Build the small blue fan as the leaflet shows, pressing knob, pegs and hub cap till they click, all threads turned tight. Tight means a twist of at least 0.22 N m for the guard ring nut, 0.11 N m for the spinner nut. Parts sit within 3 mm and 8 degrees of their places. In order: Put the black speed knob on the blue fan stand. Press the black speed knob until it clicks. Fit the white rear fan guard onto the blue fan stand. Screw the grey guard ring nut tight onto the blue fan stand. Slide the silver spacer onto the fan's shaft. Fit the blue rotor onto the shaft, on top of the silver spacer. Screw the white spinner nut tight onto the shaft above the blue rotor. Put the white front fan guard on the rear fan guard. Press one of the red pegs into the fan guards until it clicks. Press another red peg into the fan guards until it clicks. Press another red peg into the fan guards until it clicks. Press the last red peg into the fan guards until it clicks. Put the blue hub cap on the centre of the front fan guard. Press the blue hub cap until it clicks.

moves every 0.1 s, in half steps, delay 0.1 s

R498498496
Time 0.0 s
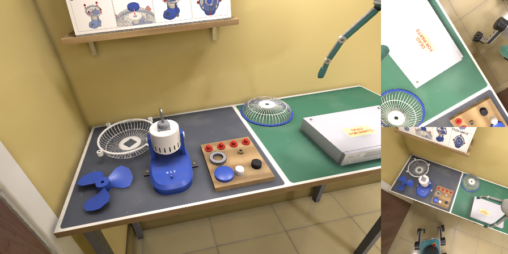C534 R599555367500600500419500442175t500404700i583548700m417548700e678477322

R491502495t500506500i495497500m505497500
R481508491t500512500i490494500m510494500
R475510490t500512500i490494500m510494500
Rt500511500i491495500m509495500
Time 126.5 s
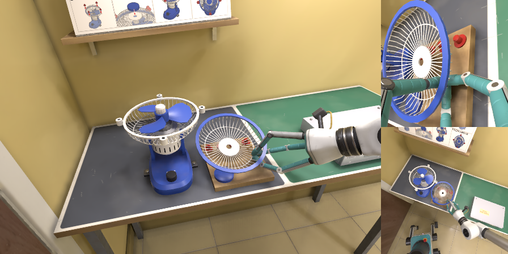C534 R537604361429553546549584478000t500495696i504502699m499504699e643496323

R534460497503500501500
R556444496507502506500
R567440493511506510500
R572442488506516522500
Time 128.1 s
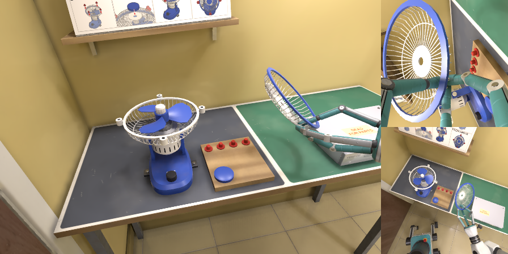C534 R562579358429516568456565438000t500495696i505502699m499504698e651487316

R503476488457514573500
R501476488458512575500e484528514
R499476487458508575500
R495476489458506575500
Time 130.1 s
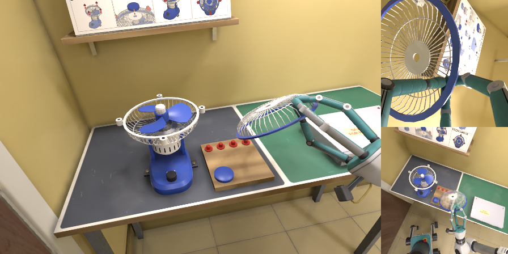C534 R550557349441462572526407473000t500496695i504503699m498503699e637512322

R479486492
hold
hold
R501498497500500500500
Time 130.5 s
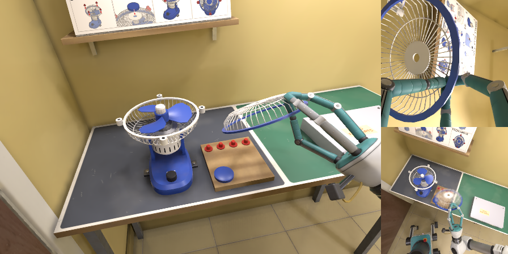C534 R546554348443459571538410479000t500496695i504503699m498503699e635514323

hold
R495486498
R481466498
R466448498503500501500
R455438499505500502500
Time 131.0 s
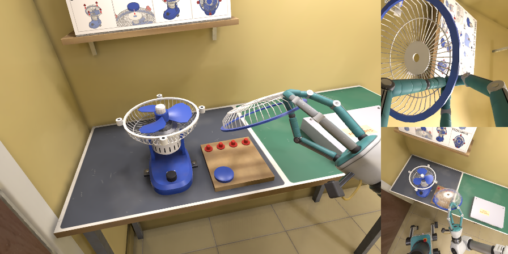C534 R544552348443459571538410479000t500496695i504503699m498503699e635513323

R445440500510500502500e488492517
R436442499512500501500
R428448501514500502500
R423456501514502502500
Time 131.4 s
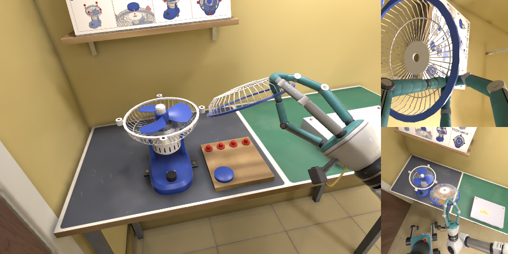C534 R536543348443456569539411475000t500496695i504503699m498503699e634512325

R421462502514502502500
R419468501514502502500
R417474502514502502500
R414480501514502502500
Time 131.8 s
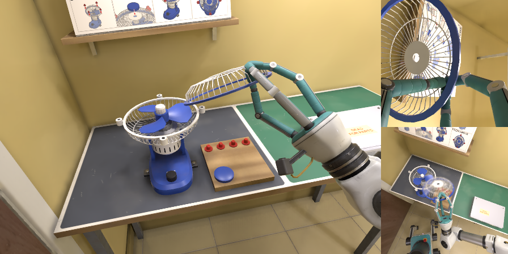C534 R523537349444450566540414468000t500496695i504503699m498503699e627516328

R414486501514502502500e436536519
R414492501512500501500e433534518
R414498501509500500500e433532516
R414510501
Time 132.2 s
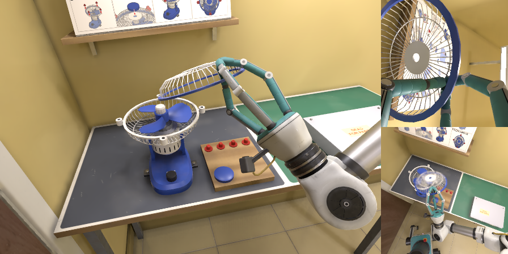C534 R510535349446444563541417462000t500496695i504503699m498503699e617523331

R423524501
R433542498t500541477
R451556499500500500500
R470560497
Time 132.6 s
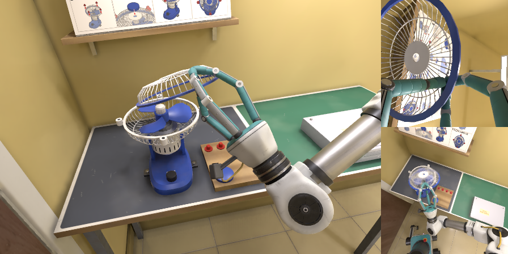C534 R498539350446443562540418460000t500496695i504503699m498503699e606529332

R484548499
R494530496
hold
hold
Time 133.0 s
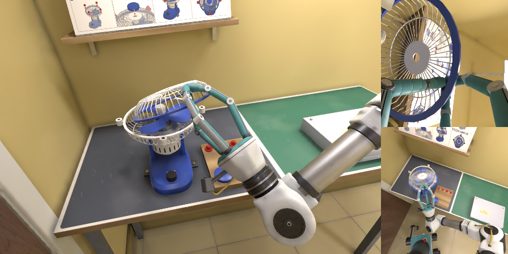C534 R495546350446443562541418460000t500496695i504503699m498503699e601534330

hold
hold
R499504498
R499514498
R499520498
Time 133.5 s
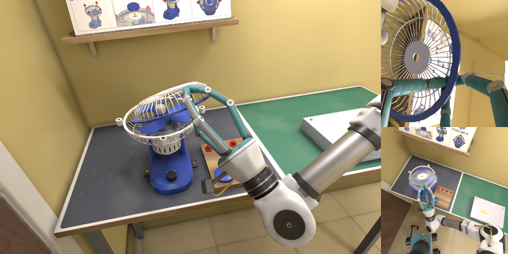C534 R495548350446444562540417461000t500496695i504503699m498503699e601535330

R501524497
R500524496
R500526496e487510495
R499526498
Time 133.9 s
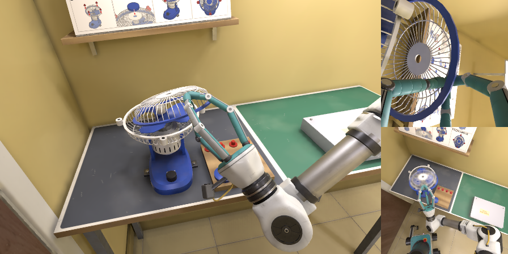C534 R495552350446443562541418460000t500496695i504503699m498503699e599537329

R499526498
R499524498
R500524496500502500500
R499524498
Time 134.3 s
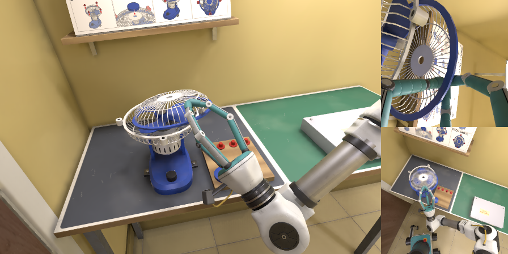C534 R495556350446443562541418460000t500496695i504503699m498503699e597538328

R499526498
R499526498t500542476
R500524496
R499516498
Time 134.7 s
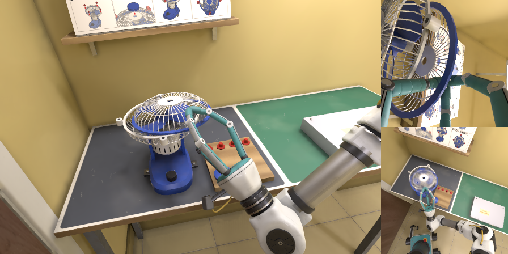C534 R495560350447443562541418460000t500496696i504503699m498503699e595541326

R499508498
hold
hold
hold
R499502498
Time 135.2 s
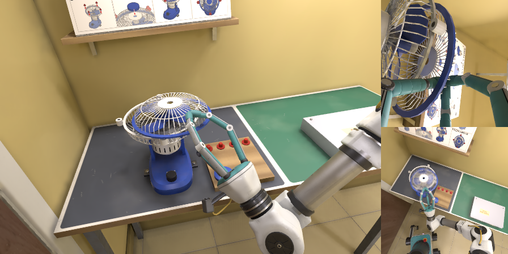C534 R495562350447443562541418460000t500495696i504503699m498503699e595542325

R499504498
R498506496
R498506496t500533483i456474469m544473468
Rt500512495i483490492m517490492
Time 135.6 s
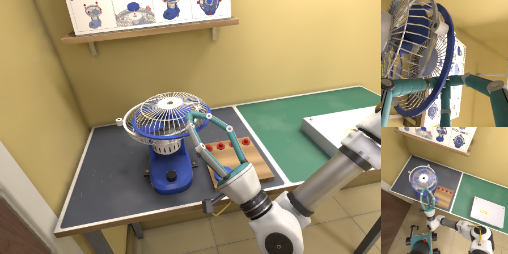C534 R495563350447443562541418460000t500495696i504503699m498503699e594542325

R501502497t500499500i500500501m499500500
Ri501501500m499500500
Rt500499500m499500500
Rt500499499i501500499m499500499
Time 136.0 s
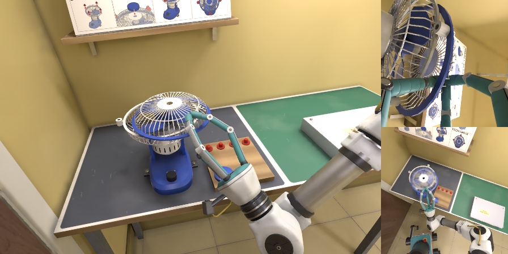C534 R495563350447443562541418460002t500493697i506505700m496505699e594543325

Rt500498499i501500499m498500499
hold
Rt500497501i503500500m497500500
R502500495t500489502i512505500m486505500
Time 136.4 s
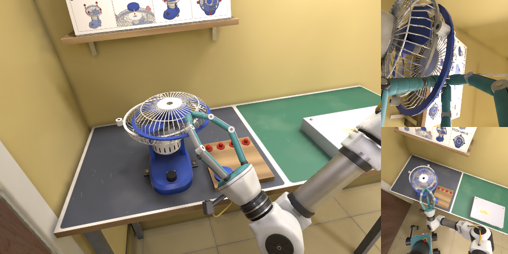C534 R495564350447443563540418460005t500491696i508506699m494507699e594543325

R505504491t500487503i514506500m483506500
R507508488i509505500m488505500
R508510485t500497502i502502501m497501501
R511512481t500500501m502499501
